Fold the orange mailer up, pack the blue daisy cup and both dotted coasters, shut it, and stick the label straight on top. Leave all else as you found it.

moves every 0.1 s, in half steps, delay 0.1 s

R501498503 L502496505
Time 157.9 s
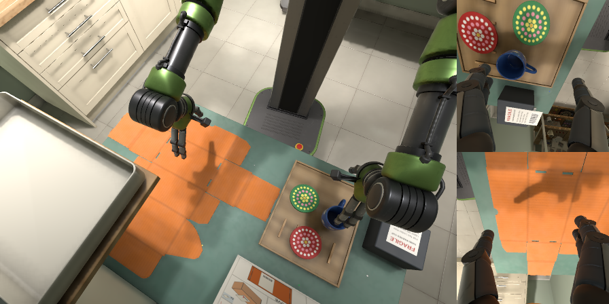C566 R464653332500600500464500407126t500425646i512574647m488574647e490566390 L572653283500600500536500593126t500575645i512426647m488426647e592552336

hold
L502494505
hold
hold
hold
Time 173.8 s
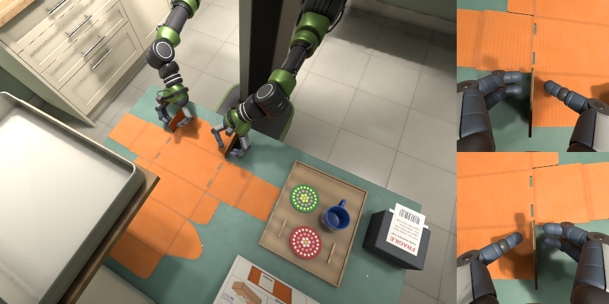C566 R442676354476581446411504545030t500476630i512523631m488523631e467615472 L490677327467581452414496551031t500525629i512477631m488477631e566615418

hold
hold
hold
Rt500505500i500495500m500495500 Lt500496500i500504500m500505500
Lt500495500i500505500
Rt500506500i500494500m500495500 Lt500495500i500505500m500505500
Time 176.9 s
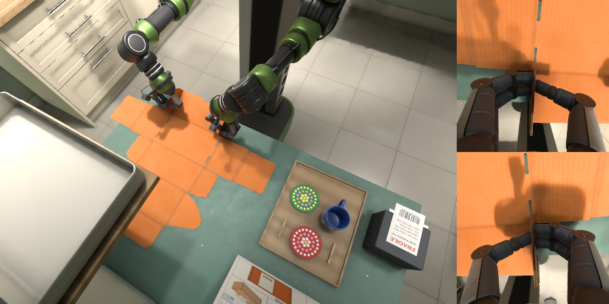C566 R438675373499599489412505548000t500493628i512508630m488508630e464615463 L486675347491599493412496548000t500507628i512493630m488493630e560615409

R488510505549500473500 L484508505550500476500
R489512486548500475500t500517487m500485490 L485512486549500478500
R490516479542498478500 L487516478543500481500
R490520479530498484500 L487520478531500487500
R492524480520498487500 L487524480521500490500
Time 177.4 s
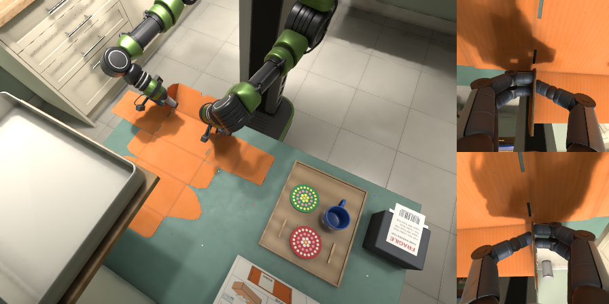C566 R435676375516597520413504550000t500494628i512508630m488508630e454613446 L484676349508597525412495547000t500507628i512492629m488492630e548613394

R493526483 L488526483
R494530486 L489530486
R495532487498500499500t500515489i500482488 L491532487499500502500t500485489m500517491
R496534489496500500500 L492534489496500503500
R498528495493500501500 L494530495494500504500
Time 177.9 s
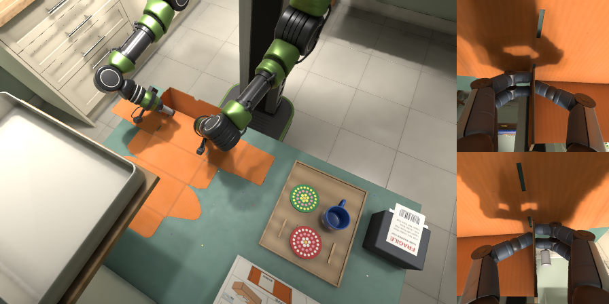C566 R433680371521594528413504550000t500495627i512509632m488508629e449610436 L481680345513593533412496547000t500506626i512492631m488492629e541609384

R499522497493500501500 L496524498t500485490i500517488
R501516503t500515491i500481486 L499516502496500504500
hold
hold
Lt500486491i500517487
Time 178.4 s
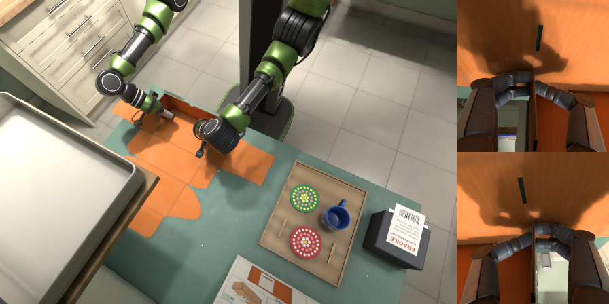C566 R432683369520594526413504550000t500494627i512509632m488508629e448610435 L480683343512594531412496547000t500506626i512492631m488491629e540609383

Rt500514491i500480485m500485492
Rt500511494i500485489m500488494 L500508504t500489494i500514491m500513494
R502506505t500504498i500494497m500496498 L500506504t500496498i500505497m500505498
R502504505t500499500i500501500m500501500 L500504504t500501500i500499500m500500501
R502502505t500498500i500502500m500502500 L502502505t500502500i500498500m500498500
R503498504t500497500i500503500m500503501 L502500505t500503500i500497500m500497500
R503496504t500496500i500504500m500504501 L503496504t500504500i500496500m500496500
R500492500496500500500t500486501i500512498m500512501 L500492500496498503500t500514501i500487499m500488500
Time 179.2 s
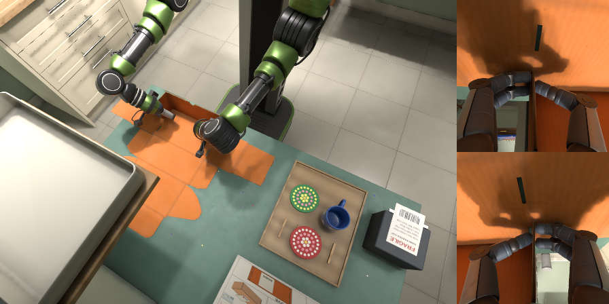C566 R432683369520595526413505550002t500492627i512512633m488510629e448610436 L480683343511595530412495547002t500509627i512490631m488490630e541609384

R490484484484500505500t500486502i500512498m500512501 L494484481488498512500t500513502m500489501
R478474464469502509500i500508499 L486474460476498522500t500510502m500491501
R465466449454502511500t500495501 L478466440467498530500
R455464442451502509500i500501500 L477464429464498536500t500502501
R434466440456502498500 L489468414477498538500
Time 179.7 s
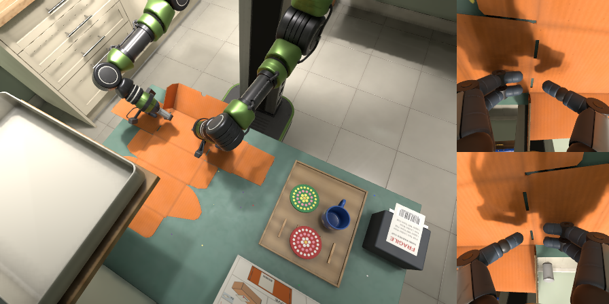C566 R429679364516598511413509549029t500477629i512523631m488523630e449611439 L477679338501598520412491547028t500523629i512477630m488478630e544610386

R412472443467502486500 L503472394491498536500
R393476445475502474500 L515476380505498534500t500501500
R391480450480500472500 L519480380513500531500
R421486465487500480500 L517484417511500523500
R461490485494500490500 L512490459
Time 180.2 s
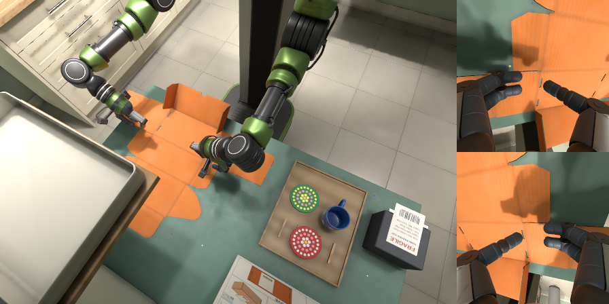C566 R410674351526596486416529546030t500476629i512524631m488523630e436605431 L476673315475596514416471546030t500524629i512477630m488477630e543607375

hold
hold
L503496504
hold
hold
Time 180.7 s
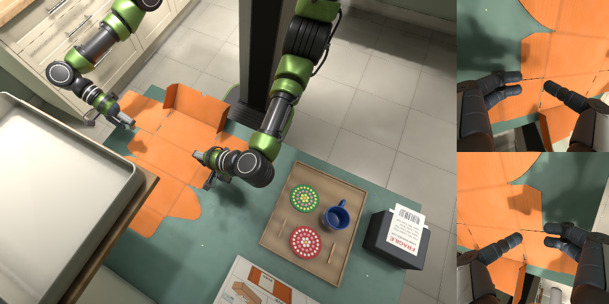C566 R405672349530594483418534545030t500476629i512524631m488523630e431602427 L478672310470594516418466546031t500524629i512477630m488477630e543604370

L499502497
L499502497
hold
hold
hold
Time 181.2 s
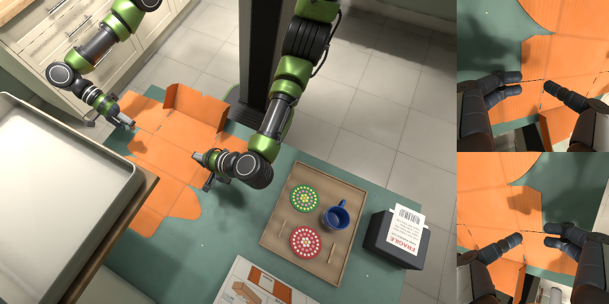C566 R405672349530594483418534545030t500476629i512524631m488523630e431602427 L477673309470594516418466545031t500524629i512477630m488477630e543604369

hold
R507532499 L500532504
R513562495500498500500 L501562507500498500500
R515574496 L500572509
R513556495 L496558507
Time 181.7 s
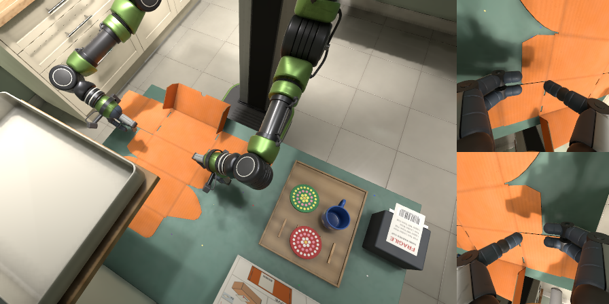C566 R406677349530594484418534545030t500476629i512524631m488523630e430601426 L477677310470594516418466545031t500524629i512477630m488477630e542603367

R513532497 L492532507
R515512496 L488514510
R517504497 L488506512
R518504495i500499500 L488506512
R516504495m500500501 L488506510
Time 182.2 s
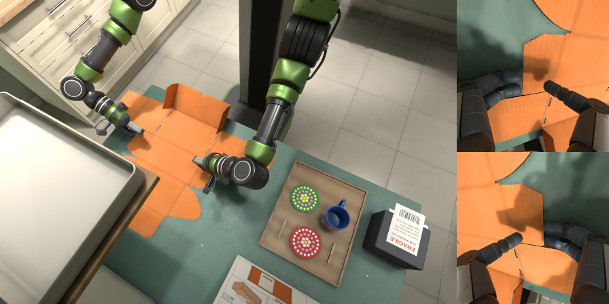C566 R409684347529594484417534545030t500476629i512524631m488523630e428598422 L475684311470594516417466545031t500524629i512476630m488476630e540601365

R516504495 L488504510
R513500495 L491502509
R512496499i500496499m500496500 L494496508i500504500m500504500
R510490498i500495499m500495500 L494490508i500506500m500506500
R512482499i500493499m500494499 L494482508m500507500
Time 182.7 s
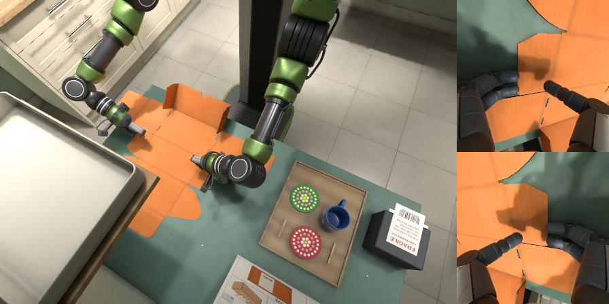C566 R410684347529594484417533545034t500476629i512527631m488527631e430599422 L474684311471594515417467545035t500524629i512473631m488473631e540601366

R513474497m500493499 L493474510i500508499m500508499
R514468498i500491498m500491498 L490468511i500510498m500510498
R520464496i500490497 L487464513i500511497m500511497
R524464492i500489497m500489497 L481464515i500512497m500512497
R532464489i500488497m500489497 L472464520i500512496m500512496
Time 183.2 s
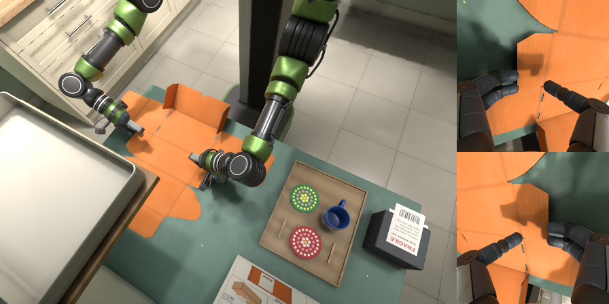C566 R410679346529594484417533545035t500476629i512528632m488528632e432601425 L473679312470594515417467545035t500524629i512472632m488472632e541603368

R538468486i500489497m500489497 L466468523i500511497m500511497
R545476482i500491498 L458476526i500509498m500509498
R548484479 L457484528
R548490479i500499501m500499501 L454490529i500501501m500501501
R548496479i500502502m500502502 L457496528i500497503m500497503
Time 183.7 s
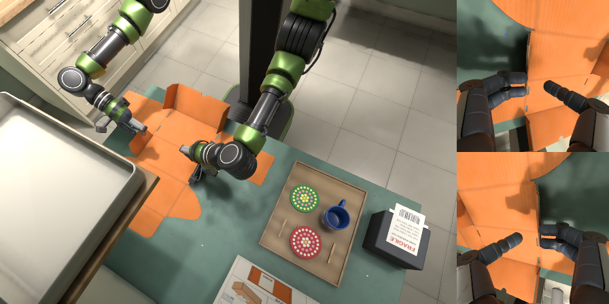C566 R416672343529594484417534545023t500476629i512516627m488516627e436603426 L468672315470594516417466545023t500524629i512484627m488484627e540604372

R545508482i500505503m500505503 L460508527i500495503m500495503
R542520483i500506503m500506504 L465522525i500493504m500493504
R536536486i500507504m500508504 L471538522i500492504m500492504
R530544488i500507503m500507503 L474544516i500493503m500493503
R526538488i500504501m500505502 L475538514500500500500i500495501m500495501
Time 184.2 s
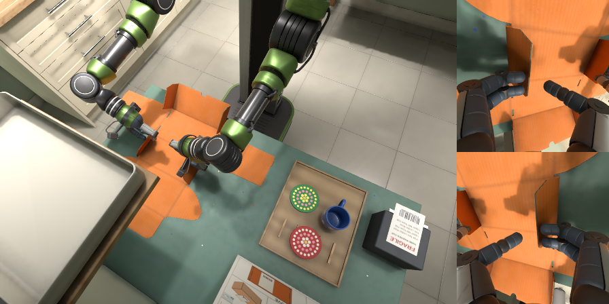C566 R426674338530594484417534545027t500476629i512520630m488520630e440604425 L459674320470594516417466545028t500524629i512480631m488480631e536604373

R528534489m500502500 L475532514
R525530490 L479530516
R521528493m500499499 L482526513
R513520495 L491522509
R508512497i500499500 L496514504
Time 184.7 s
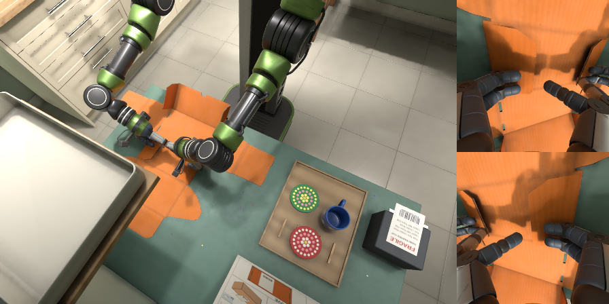C566 R431682336530594484417534545031t500476629i512524631m488524631e440602422 L453682323470594516417466545033t500524629i512475631m488475632e532601370

R507508499 Li500500501m500500501
R505504498t500498501 L496506504i500500501m500500501
R500490500 L500490500
R493472501m500500501 L503474495i500500501m500500501
R480460499t500498500 L511460483t500501501i500501501m500501501
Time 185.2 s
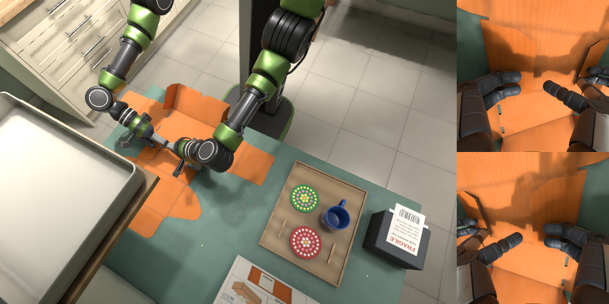C566 R431682335530594483417535545030t500476630i512523630m488523630e440602421 L453682323470594516417466545031t500524629i512476630m488476630e532601370

R468456502503500504500t500499500 L520458474499500497500
R456472503517500511500 L530472466501502480500m500501500
R447488503532498520500t500501500i500501500 L534490459503504463500
R439502501545496527500 L537502452503504448500t500500499
R441506502546496529500 L535506453503504445500i500500499
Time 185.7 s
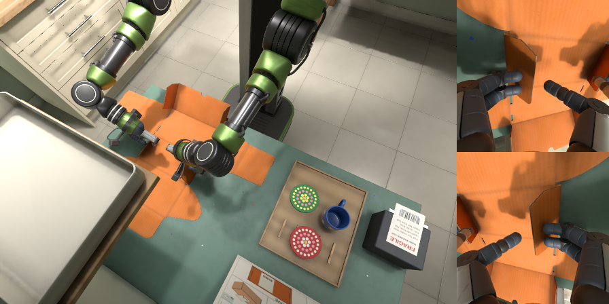C566 R424676336526596491416527547031t500475630i512523631m488523631e437600419 L457676317479596517415473545031t500525630i512476631m488476631e531599367

R458502504532496520500 L526502466502504461500
R479498505
hold
L505496507498500499500
hold
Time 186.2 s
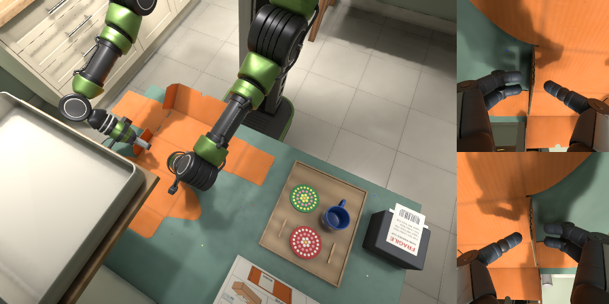C566 R415677336513598513413506548031t500476630i512524631m488523631e433591408 L462677310504598518412494547031t500525629i512477630m488476631e523588356

L503498504
hold
hold
hold
hold
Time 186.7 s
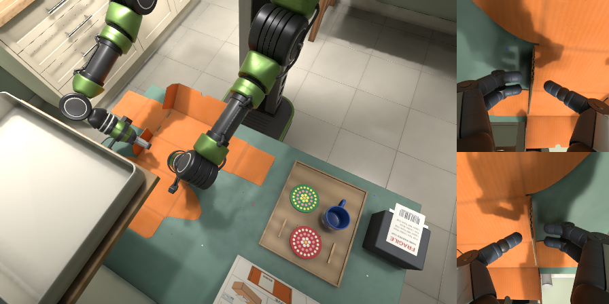C566 R415677336513598513413506548031t500476630i512524631m488523631e433591408 L463677310504598518412495547031t500525629i512477630m488476631e523589357

R504496504
R504496506
R504496506
hold
hold
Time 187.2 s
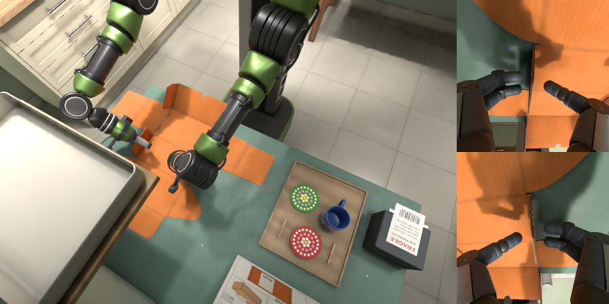C566 R415677337513598512412506548031t500476630i512524631m488523631e433592409 L463677310504598518412495547031t500525629i512477630m488476631e523589357

Rt500501500i500499500m500499500 Li500501500m500501499
Rt500505500i500495500m500495500 Lt500495500i500505500m500506499
Rt500505500
Rt500505500i500495500m500495500 Li500505500m500505500
Rt500505500i500495500m500495500 Lt500495500i500505500m500505500
Rt500505500i500495500m500495500 Li500505500m500505500
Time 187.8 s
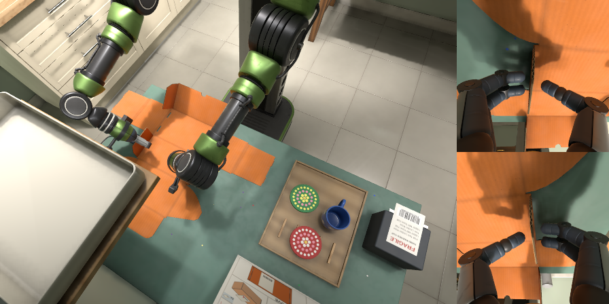C566 R415677337513598512412506548021t500481630i512519631m488519631e433592409 L463677310504598518412495547022t500520629i512481630m488482630e523589357

Rt500505500i500495500m500495500 Lt500495500i500505500m500505500
Rt500505500i500495500m500495500 Lt500495500i500505500m500505500
Rt500505500i500495500m500495500 Lt500495500i500505500m500505500
Rt500505500i500495500m500495500 Lt500495500i500505500m500505500
Rt500505500i500495500m500495500 Lt500495500i500505500m500505500
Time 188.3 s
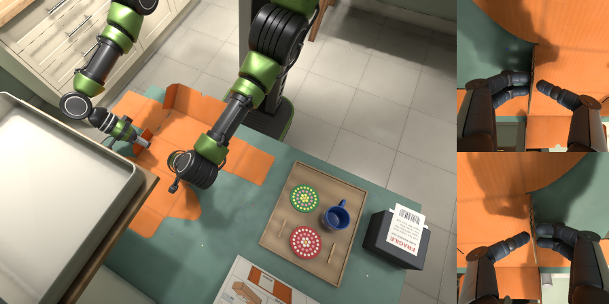C566 R415677337513598512412506548007t500488630i512512631m488512631e433592409 L463677310504598518412495547008t500513629i512488630m488489630e523589357

Rt500505500i500495500m500495500 Lt500495500i500505500m500505500
Rt500501499i500499499m500499499 Lt500499500i500502500m500501500
Rt500508494i500494496m500494496 Lt500493495i500505496m500505496
Rt500515487i500489492m500489492 Lt500486488i500511492m500511492
Rt500519484i500485490m500485490 Lt500482485i500514490m500514490
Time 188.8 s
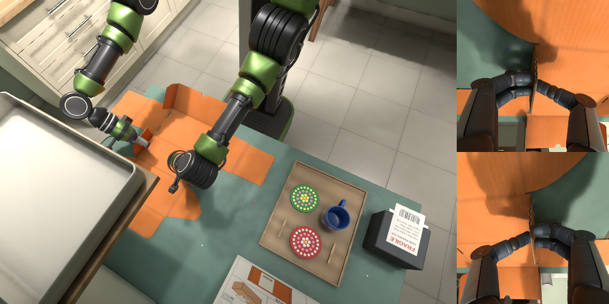C566 R415677337513598513412506548000t500492629i512508630m488508630e433592409 L463677310504598518412495547000t500509629i512493630m488493630e523589357

Rt500517486
R505494503494500504500 L502494505495500502500t500484487m500514491
R508490506487500507500 L503490508487500507500m500515491
R511486514473500513500 L505486516475500514500t500484488
R514480521462500519500 L509480522461500521500
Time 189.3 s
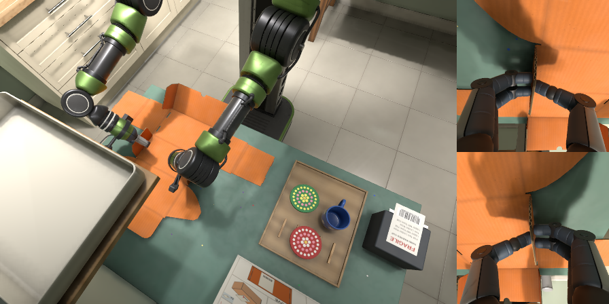C566 R415676337510599509412505548000t500493628i512508630m488508630e435595412 L463677310502599514412495548000t500507627i512493630m488493630e525592359

R518476527450500524500 L513476531451500527500
R521474530443500530500 L516474535442500531500
R521476535437500531500 L517478538438500534500
R522480536435500532500 L516482539438500534500
R523484538435500532500 L518486540438500534500
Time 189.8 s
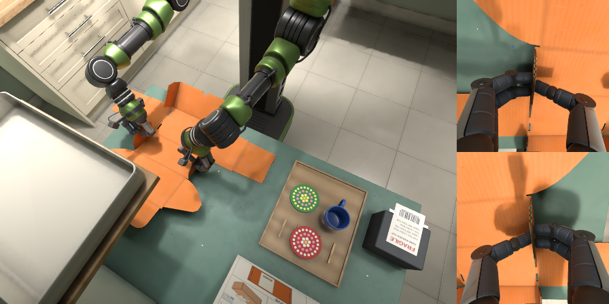C566 R418672342490596472411504546000t500493628i512508630m488508629e449610437 L466672315482595476413496549000t500507627i512493630m488493629e542610385

R523488538435500532500 L519490543436500535500
R523492538436500531500 L519494543437500533500
R523496538438498530500 L519498543439500532500
R523500538446500527500 L520504541448500528500
R522506538458500522500 L521510539460500522500i500515490
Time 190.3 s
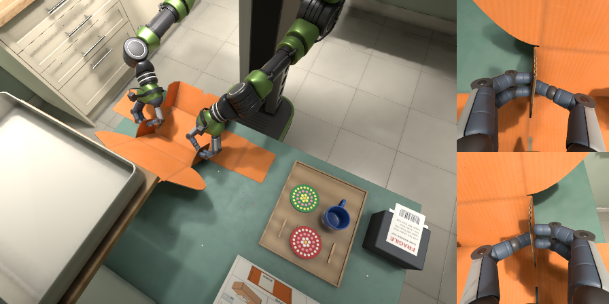C566 R422669349471570435410504544000t500493628i512508630m488508629e465615464 L469669322462569439414497551000t500507627i512493630m488493629e560615409

R522512536 L522518538476500513500
R521518535492500503500 L520524537494500504500
R522522533510498494500 L517530538512502495500
R520524528528498485500 L514532534529502486500t500485489
R516524521542498478500t500516488 L511532528544502479500
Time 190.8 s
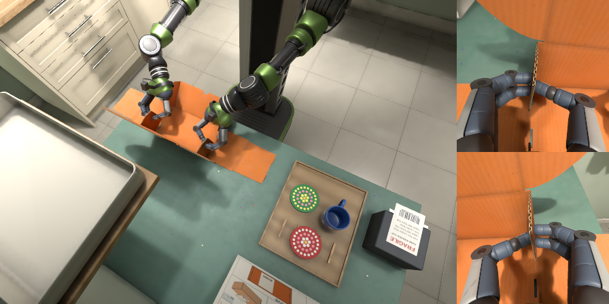C566 R425671356466560428410503544000t500494628i512509629m488508631e471614474 L473671329458560432414498551000t500506626i512492629m488492631e568614418

R511520514551498474500 L507526517551500474500t500486491m500516489
R505514507552500472500t500515489i500484491m500484488 L504522509553500475500
R504510502548500475500 L503516504548500475500t500487492m500517487
R502508501539500479500 L503514504538500481500
R502506501 L502512501526500488500
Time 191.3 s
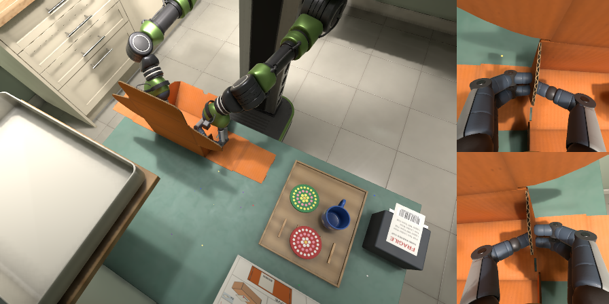C566 R427674359479585451411504546000t500494627i512509629m488509631e468615468 L475674332471585455414496550000t500506626i512492629m488492632e564615413

hold
L503512504
Li500515492m500518486
Rt500515490i500484492m500483487
Lt500490496i500510496m500513491
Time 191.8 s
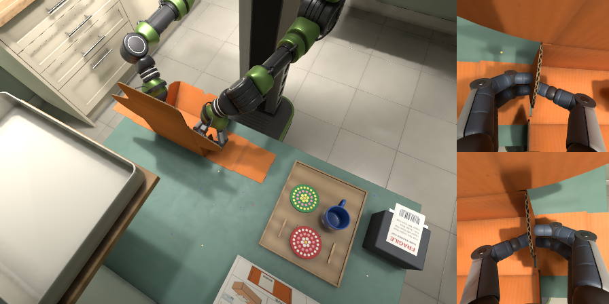C566 R427674359482588457411504546000t500494627i512509629m488509631e465615465 L475674332474588461413496550000t500506626i512492629m488492632e561615409

Lt500507511i500493511m500497506
Lt500544521i500452519m500454516
Lt500583507i500421507m500422507
Lt500580493i500419489m500417489
Lt500552483i500454486m500446481
Rm500482486 Lt500522487i500479488
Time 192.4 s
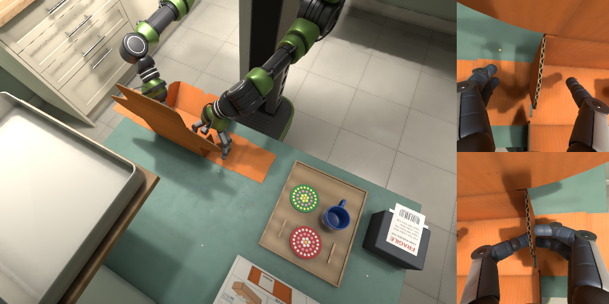C566 R427674359482588457411504546000t500494627i512509629m488509631e465615465 L475675333474589463413495550126t500578642i512422643m488423644e561615409

Lt500511491i500490492m500491493
Lt500506495
Rt500514491i500485493 L508480506504502502500
L522444518512506508500
L538408532521510512500
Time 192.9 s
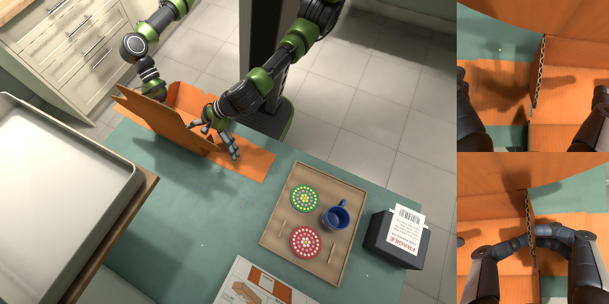C566 R427674359482588457411504546000t500494627i512509629m488509631e465615464 L475675333474589463413495550126t500602627i512400630m488398629e561615409

L548388539526512515500
L547396537530506515500
L543422526537494516500
Rm500482485 L537454516546478516500
L535482506553464515500
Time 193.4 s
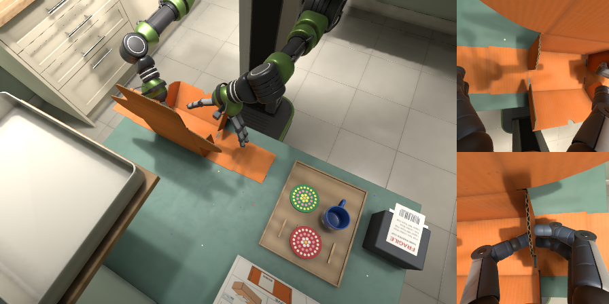C566 R427674359482588457411504546000t500494627i512509629m488508631e465615464 L483655340463591482417476551126t500603627i512399630m488398629e564615414

L531498500557456515500
L530508497560450514500
L529510496560450514500
L529510496558450513500
Rt500514492m500481484 L529510496558450513500
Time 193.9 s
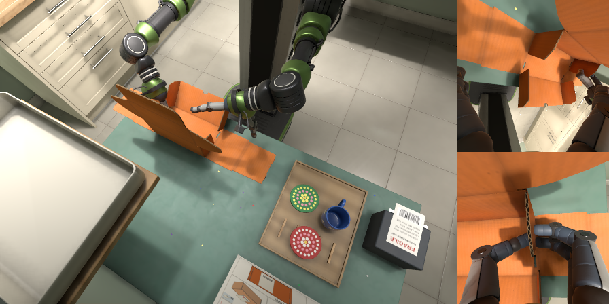C566 R427674359482588457411504546000t500494627i512509629m488508631e465615464 L490654340455589507412454508126t500603627i512399630m488398629e563615415

L530510497558450513500
L530512497561450512500
L530512497558450513500
L530512499558450513500
L530512499558450513500
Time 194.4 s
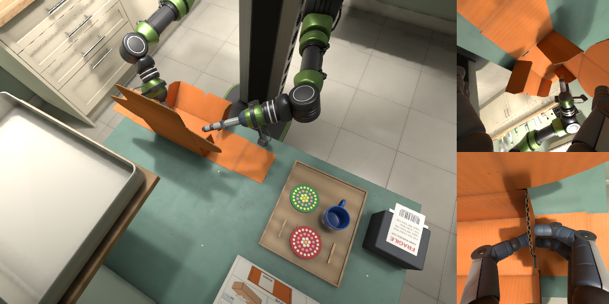C566 R427674359482588457411504546000t500494628i512509629m488508631e465615464 L496656340441576525423455455126t500603627i512399630m488398629e563615417

L529512501558450513500
L527514500556450512500
L510528507548458511500
Rm500481483 L474554516
L440578526513490502500
